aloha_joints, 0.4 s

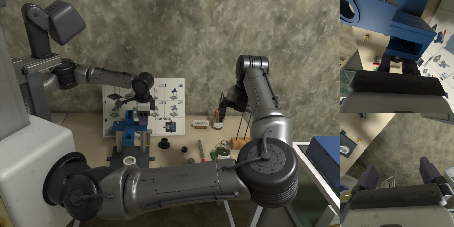R joints 148 67 -130 96 112 -103 24, 445 -468 359, 0 0 -100, 0 -100 0, 94. L joints 98 5 -93 83 98 -89 -160, 515 -73 187, 0 0 -100, 84 54 0, 27. Torso joints 256. Base. Camera -232 -535 763, 78 35 -52, 44 -90 6
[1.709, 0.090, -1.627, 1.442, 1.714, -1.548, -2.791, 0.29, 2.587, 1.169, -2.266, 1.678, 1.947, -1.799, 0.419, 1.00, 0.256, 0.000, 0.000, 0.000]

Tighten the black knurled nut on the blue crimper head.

[1.705, 0.090, -1.624, 1.441, 1.710, -1.550, -2.839, 0.45, 2.586, 1.169, -2.266, 1.678, 1.947, -1.799, 0.419, 1.00, 0.256, 0.000, 0.000, 0.000]
